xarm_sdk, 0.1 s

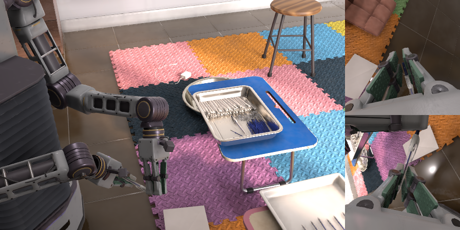R 503 143 415, 8 65 -75, -9 -75 -66, 8. L 612 149 421, 30 -46 -84, -10 -89 45, 13. Camera 1121 -551 1252, -45 70 -56, 86 52 -3
right.set_servo_cartesian([503.3, 142.5, 414.6, -138.8, 0.1, -7.0])
right.set_gripper_position(63)
left.set_servo_cartesian([611.6, 148.7, 421.1, 151.9, -18.5, 3.0])
left.set_gripper_position(99)

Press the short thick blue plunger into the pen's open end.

right.set_servo_cartesian([503.2, 142.7, 414.8, -138.7, 0.1, -6.9])
right.set_gripper_position(1)
left.set_servo_cartesian([617.9, 147.1, 418.4, 153.0, -11.9, -0.3])
